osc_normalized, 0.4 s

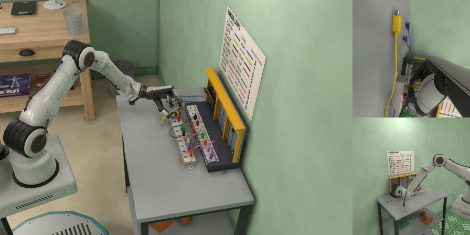R 757 149 848, 31 -83 -46, 95 27 14, 0, tips 23 51 154, 26 79 157, 9 64 89, -15 62 79, -32 60 72. Base. Camera 66 -1074 2033, 37 66 -65, 89 -45 4

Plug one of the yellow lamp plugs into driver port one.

[-0.002, -0.001, -0.016, 0.007, -0.016, -0.003, 1.00, 0.010, 0.044, -0.026, 0.014, -0.037, -0.025, 0.000, 0.000, 0.000, 0.000, 0.000, 0.000, 0.000, 0.000, 0.000, 0.000, 0.000, 0.000]
